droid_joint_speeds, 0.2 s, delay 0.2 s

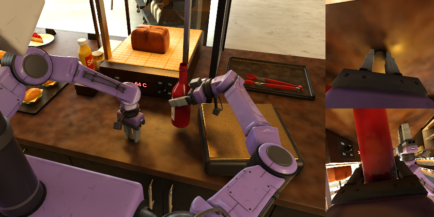R joints 78 36 104 62 113 74 88, 659 -101 166, 12 87 -49, -99 13 0, 78. L joints 121 -7 25 78 -10 -56 35, 551 51 17, 0 0 -100, 29 96 0, 33. Torso joints 773. Camera -86 -266 728, 74 22 -63, 28 -96 -1

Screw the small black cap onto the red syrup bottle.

[-0.02, 0.04, 0.00, 0.12, 0.00, -0.07, 0.08, 0.28, 0.44, 0.06, 0.08, 0.02, 0.35, -0.47, 0.31, 0.74, 0.000]
